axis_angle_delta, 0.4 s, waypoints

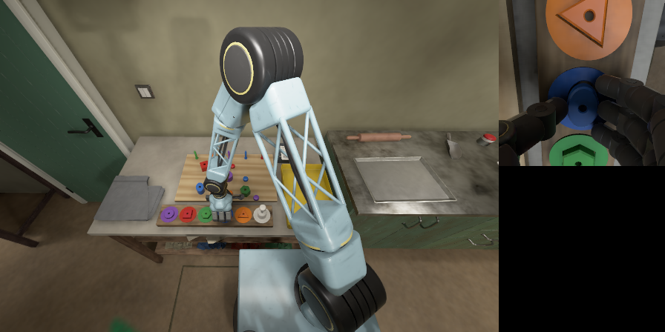R 414 326 60, -2 0 -100, -100 0 2, 32, tips 0 -27 176, 30 23 178, 0 28 178, -30 23 178. Base. Camera 16 203 925, 62 0 -78, 0 -100 0

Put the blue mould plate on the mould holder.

position: 0.0 0.0 -0.6; rotation: 0.18 0.63 -0.75 0.8; gripper: 1.8; thumb: 0.0 0.3 0.0; index: 0.0 0.0 0.0; middle: 0.0 -0.5 -0.1; ring: 0.0 0.0 0.0
base: 0.0 0.0 0.0
